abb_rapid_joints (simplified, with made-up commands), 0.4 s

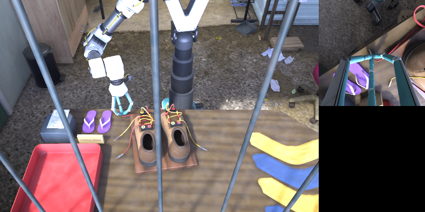R joints -8 44 13 117 -133 109 173, 344 -375 816, 0 0 -100, 95 30 0, 1, tips 0 -5 199, 8 5 200, -6 2 199. Torso joints 402. Base. Camera 1298 -304 1835, -69 8 -72, 14 99 -2
MoveAbsJ [-8.1,43.6,12.9,116.8,-132.7,108.9,172.7], v10, fine, tool0;
g_MoveTo 0.8;
Set_thumb [0.0,-5.4,199.0];
Set_index [7.7,5.0,199.5];
Set_middle [-5.6,2.0,199.0];
Set_torso [402.1];
Set_base [0.0,0.0,0.0];

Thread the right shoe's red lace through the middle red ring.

MoveAbsJ [-8.3,43.5,12.6,116.5,-133.1,108.3,172.5], v10, fine, tool0;
g_MoveTo 0.0;
Set_thumb [0.0,-4.4,197.9];
Set_index [4.9,3.0,197.7];
Set_middle [-3.2,1.7,197.5];
Set_base [-0.1,0.1,0.0];
